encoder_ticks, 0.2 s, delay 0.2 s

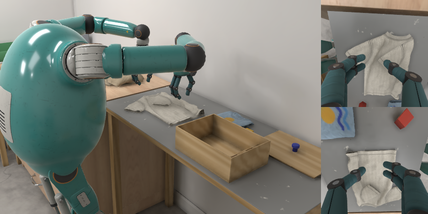R joints 87 43 -72 87 88 -88 -119, 498 -105 124, 1 -1 -100, -100 -1 -1, 39, tips 0 -29 145, 12 27 146, -12 27 146. L joints 83 53 -71 101 -92 87 66, 455 146 124, 1 0 -100, 100 0 1, 41, tips 0 29 145, 12 -29 147, -12 -29 147. Torso joints 487. Base. Camera -423 -1204 677, 54 74 -40, 81 -59 1
3036,2540,1227,3039,3049,1047,693,39,0,-29,145,12,27,146,-12,27,146,2997,2651,1241,3201,1002,3043,2796,41,0,29,145,12,-29,147,-12,-29,147,487,0,0,2048

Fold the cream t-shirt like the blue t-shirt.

3027,2570,1234,3129,3049,1042,753,40,0,-29,145,12,28,146,-12,28,146,2996,2669,1240,3297,1005,3042,2875,41,0,30,145,12,-29,147,-12,-29,147,487,0,0,2048
